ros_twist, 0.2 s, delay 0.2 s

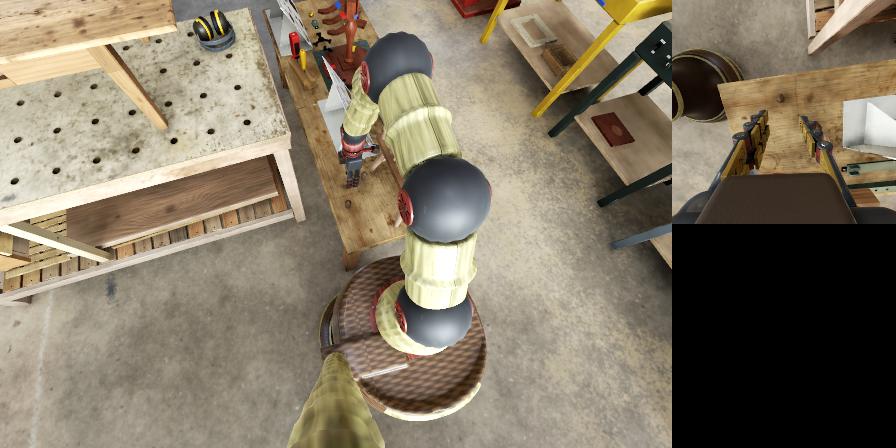R 581 -7 243, -1 0 -100, 100 0 -1, 50. Base. Camera 34 179 1236, 35 -8 -93, -23 -97 0

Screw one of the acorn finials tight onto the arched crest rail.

twist: {linear: {x: -0.014, y: 0.003, z: -0.230}, angular: {x: 0.00, y: 0.00, z: 0.00}}
gripper: {position: 0.050}
cmd_vel: {linear: {x: 0.000, y: 0.000}, angular: {z: 0.00}}
